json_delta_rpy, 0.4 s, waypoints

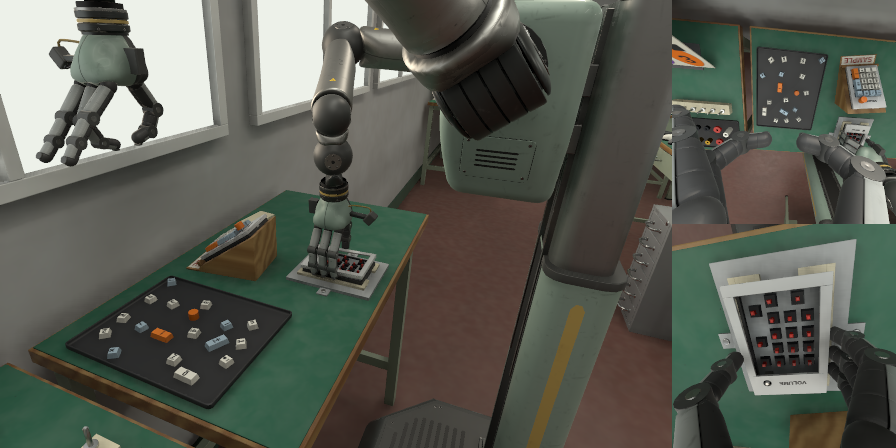R 340 22 41, -1 -9 -100, 4 99 -9, 96, tips 0 -56 145, 23 56 147, 0 57 147, -23 58 147. L 541 339 331, 0 0 -100, 0 -100 0, 25, tips 0 22 129, 23 -101 131, 0 -20 130, -23 -103 129. Base. Camera 51 759 479, 33 -85 -41, -93 -38 3

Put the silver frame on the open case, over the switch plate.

{"right": {"position": {"x": -2.8, "y": -2.5, "z": -5.4}, "rotation": {"roll": 0.6, "pitch": -0.3, "yaw": 0.0}, "grip": 0.64, "thumb": {"thumb_x": 0.0, "thumb_y": 4.9, "thumb_z": 0.3}, "index": {"index_x": 0.0, "index_y": -2.6, "index_z": 0.7}, "middle": {"middle_x": 0.0, "middle_y": -2.5, "middle_z": 1.0}, "ring": {"ring_x": 0.0, "ring_y": -2.5, "ring_z": 1.0}}, "left": {"position": {"x": -0.2, "y": -1.1, "z": 0.4}, "rotation": {"roll": 0.1, "pitch": 0.0, "yaw": 0.0}, "thumb": {"thumb_x": 0.0, "thumb_y": -0.1, "thumb_z": -0.5}, "index": {"index_x": 0.0, "index_y": -2.3, "index_z": -2.3}, "middle": {"middle_x": 0.0, "middle_y": -0.3, "middle_z": 0.1}, "ring": {"ring_x": 0.0, "ring_y": -0.1, "ring_z": -0.1}}}
